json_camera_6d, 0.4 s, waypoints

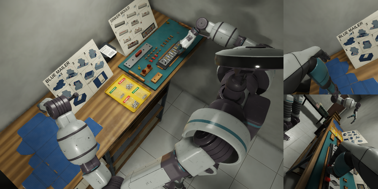R 288 -322 1733, -29 39 87, -70 54 -48, 0, tips 21 45 153, 24 71 155, 9 55 79. L -443 105 1195, -3 54 84, 86 45 -26, 119, tips 21 13 152, 30 -130 154, 6 -130 154. Base. Camera 1342, 3 -54 -84
{"right": {"position": [0.288, -0.322, 1.733], "rotation": [0.655, 0.747, -0.114, -0.696, 0.538, -0.477], "gripper": 0.000, "thumb": [0.021, 0.045, 0.153], "index": [0.024, 0.071, 0.155], "middle": [0.009, 0.055, 0.079]}, "left": {"position": [-0.443, 0.105, 1.195], "rotation": [0.516, -0.714, 0.473, 0.856, 0.450, -0.255], "gripper": 0.119, "thumb": [0.021, 0.013, 0.152], "index": [0.030, -0.130, 0.154], "middle": [0.006, -0.130, 0.154]}, "base": [0.000, 0.000, 0.000]}

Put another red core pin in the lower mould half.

{"right": {"position": [0.289, -0.320, 1.735], "rotation": [0.655, 0.747, -0.114, -0.696, 0.538, -0.476], "gripper": 0.000, "thumb": [0.022, 0.057, 0.150], "index": [0.026, 0.059, 0.151], "middle": [0.009, 0.055, 0.079]}, "left": {"position": [-0.443, 0.105, 1.195], "rotation": [0.517, -0.714, 0.473, 0.856, 0.450, -0.255], "gripper": 0.119, "thumb": [0.021, 0.013, 0.152], "index": [0.030, -0.130, 0.154], "middle": [0.006, -0.130, 0.154]}, "base": [0.000, 0.000, 0.000]}
